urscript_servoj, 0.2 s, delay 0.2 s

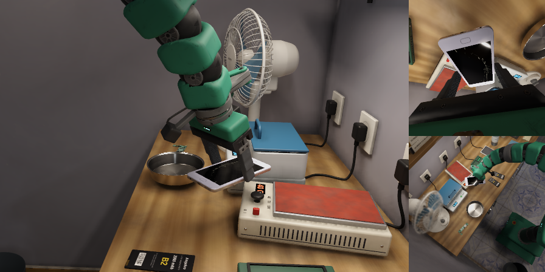R joints -15 18 18 18 0 12 -60, 717 34 119, 29 27 -92, -68 74 0, 77. Torso joints 384. Camera 673 -590 405, -1 94 -34, 100 2 3
servoj([-0.2616, 0.3113, 0.3088, 0.3137, 0.0044, 0.2145, -1.0419])
rq_move(76)
set_torso([0.384])

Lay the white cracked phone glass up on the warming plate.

servoj([-0.2374, 0.3486, 0.2225, 0.2674, 0.0304, 0.2132, -0.6497])
rq_move(99)
